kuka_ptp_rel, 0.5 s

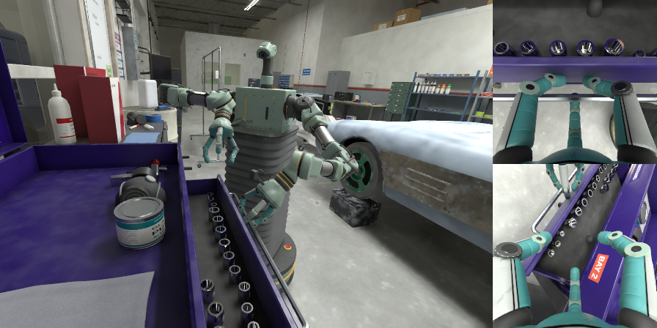R joints 96 17 -92 114 -154 86 -69, 542 69 177, 62 35 -71, 73 -58 36, 80, tips 0 -48 146, 41 24 147, -42 24 147. L joints 48 42 -38 86 -127 73 -102, 648 234 38, 51 -51 -69, -37 -86 36, 29, tips 0 22 146, 21 -12 146, -19 -11 147. Torso joints 333. Camera 1188 506 427, -84 -43 -33, -47 88 5

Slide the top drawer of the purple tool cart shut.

R: PTP_REL {A1 -0.08, A2 -0.01, A3 -0.10, A4 0.06, A5 -0.18, A6 0.00, A7 0.08}
R: GRIP(80.1)
L: PTP_REL {A1 7.42, A2 -11.89, A3 -2.48, A4 -16.16, A5 -2.26, A6 -0.91, A7 -4.08}
L: GRIP(41.9)
L: SET_thumb({thumb_x 0.0, thumb_y 2.9, thumb_z 0.1})
L: SET_index({index_x 1.1, index_y -0.2, index_z 0.3})
L: SET_middle({middle_x -1.8, middle_y -1.0, middle_z 0.0})
